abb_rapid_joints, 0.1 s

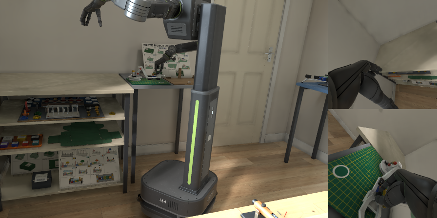R joints -12 57 -14 107 63 -38 -37, 410 -319 870, 15 -11 -98, 66 75 2, 3, tips 13 27 105, 13 49 106, 5 37 55, -9 35 49, -18 34 44. L joints -61 75 81 131 80 -76 26, 380 401 1196, 0 0 -100, -100 0 0, 81, tips 13 10 103, 18 -89 104, 3 -90 105, -11 -90 102, -24 -88 86. Torso joints 845. Base. Camera -656 1469 1205, 46 -84 -29, -86 -50 6
T_ROB_R: MoveAbsJ [-12.4,57.3,-13.9,106.7,63.0,-38.4,-37.0], vmax, fine, tool0;
T_ROB_R: g_MoveTo 3.3;
T_ROB_R: Set_thumb [12.5,27.0,104.5];
T_ROB_R: Set_index [13.2,48.7,105.9];
T_ROB_R: Set_middle [5.1,37.2,54.7];
T_ROB_R: Set_ring [-8.6,35.0,48.6];
T_ROB_R: Set_little [-18.0,34.0,44.4];
T_ROB_L: MoveAbsJ [-60.9,74.5,80.6,130.9,80.4,-75.9,26.4], vmax, fine, tool0;
T_ROB_L: g_MoveTo 80.6;
T_ROB_L: Set_thumb [12.6,10.4,103.3];
T_ROB_L: Set_index [17.7,-89.1,104.2];
T_ROB_L: Set_middle [3.3,-89.6,105.2];
T_ROB_L: Set_ring [-10.5,-90.1,102.1];
T_ROB_L: Set_little [-23.6,-87.9,85.7];
Set_torso [844.9];
Set_base [0.0,0.0,0.0];

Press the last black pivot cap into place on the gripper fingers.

T_ROB_R: MoveAbsJ [-12.4,56.9,-14.3,106.2,62.7,-37.9,-37.5], vmax, fine, tool0;
T_ROB_R: g_MoveTo 0.0;
T_ROB_R: Set_thumb [13.5,34.9,102.5];
T_ROB_R: Set_index [14.2,40.7,102.6];
T_ROB_R: Set_middle [5.0,37.0,55.4];
T_ROB_R: Set_ring [-8.8,35.1,48.3];
T_ROB_R: Set_little [-17.7,34.0,44.6];
Set_base [0.1,-0.2,0.0];
